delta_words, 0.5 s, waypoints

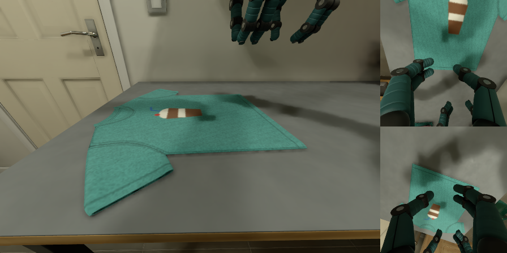R 217 -30 349, -4 100 9, 42 10 -90, 38, tips 0 -28 145, 12 27 147, -12 27 147. L 95 -26 284, 2 99 11, -11 -11 99, 37, tips 0 27 145, 12 -27 147, -12 -27 147. Base. Head 0 32. Camera 161, 0 52 85, 100 0 0

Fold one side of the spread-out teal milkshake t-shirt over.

R left 18 down 34 away 44 tipnear 3 cw 11 tipright 1 open 12t500494500i500506500m500506500 L left 181 down 29 away 62 tipnear 4 cw 2 tipleft 1 open 13t500507500i500494500m500494500 B500500500 E499499
